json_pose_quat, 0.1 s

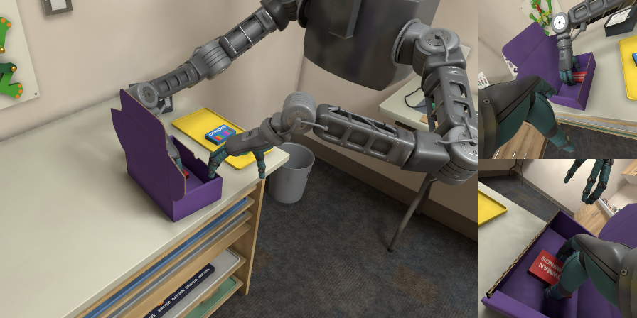R 630 -112 840, 1 0 -100, 4 100 0, 70, tips 15 4 124, 21 89 125, 4 89 125, -12 89 121. L 566 92 956, 3 -5 -100, -68 73 -6, 96, tips 15 12 123, 21 -104 125, 4 -106 126, -12 -107 122. Base. Camera 1106 613 1577, -57 -55 -61, -73 67 8
{"right": {"position": [0.630, -0.112, 0.840], "rotation": [0.003, 0.019, 1.000, 0.002], "gripper": 0.070, "thumb": [0.015, 0.004, 0.124], "index": [0.021, 0.089, 0.125], "middle": [0.004, 0.089, 0.125], "ring": [-0.012, 0.089, 0.121]}, "left": {"position": [0.566, 0.092, 0.956], "rotation": [0.007, -0.364, 0.931, -0.027], "gripper": 0.096, "thumb": [0.015, 0.012, 0.123], "index": [0.021, -0.104, 0.125], "middle": [0.004, -0.106, 0.126], "ring": [-0.012, -0.107, 0.122]}, "base": [0.000, 0.000, 0.000]}

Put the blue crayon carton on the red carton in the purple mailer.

{"right": {"position": [0.631, -0.112, 0.882], "gripper": 0.071, "index": [0.021, 0.090, 0.125], "middle": [0.004, 0.090, 0.125], "ring": [-0.012, 0.090, 0.121]}, "left": {"position": [0.566, 0.091, 0.956], "thumb": [0.015, 0.011, 0.123], "index": [0.021, -0.106, 0.124], "middle": [0.004, -0.107, 0.126], "ring": [-0.013, -0.107, 0.121]}}
